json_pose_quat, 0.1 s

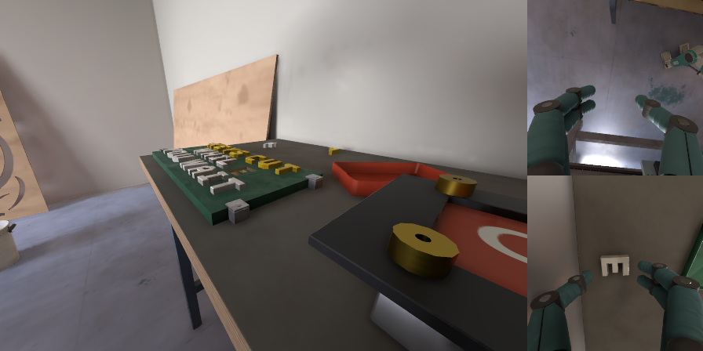R 487 -532 49, -1 -1 -100, -91 41 0, 62, tips 0 -40 145, 12 39 147, -12 39 147. L 251 637 153, 0 0 -100, -43 -90 0, 56, tips 0 37 145, 12 -35 147, -12 -36 146. Base. Camera 183 31 130, 88 32 -34, 34 -94 0
{"right": {"position": [0.487, -0.532, 0.049], "rotation": [0.005, 0.544, -0.839, 0.002], "gripper": 0.062, "thumb": [0.000, -0.040, 0.145], "index": [0.012, 0.039, 0.147], "middle": [-0.012, 0.039, 0.147]}, "left": {"position": [0.251, 0.637, 0.153], "rotation": [0.002, -0.975, 0.221, -0.001], "gripper": 0.056, "thumb": [0.000, 0.037, 0.145], "index": [0.012, -0.035, 0.147], "middle": [-0.012, -0.036, 0.146]}, "base": [0.000, 0.000, 0.000]}

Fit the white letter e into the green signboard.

{"right": {"position": [0.487, -0.533, 0.033], "rotation": [0.004, 0.541, -0.841, -0.002], "gripper": 0.060, "thumb": [0.000, -0.039, 0.145], "middle": [-0.012, 0.038, 0.147]}, "left": {"position": [0.252, 0.637, 0.153], "index": [0.012, -0.036, 0.147]}}
